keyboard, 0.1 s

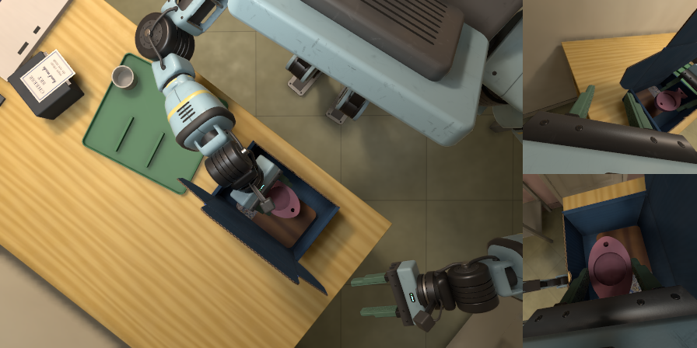R 14 928 -68, 46 81 -37, -60 -2 -80, 72. L 190 809 -266, -81 52 -26, -31 1 95, 54. Base. Camera 1015, -2 100 -1, 100 2 0

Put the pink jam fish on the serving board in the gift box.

R> a1 f13 x5
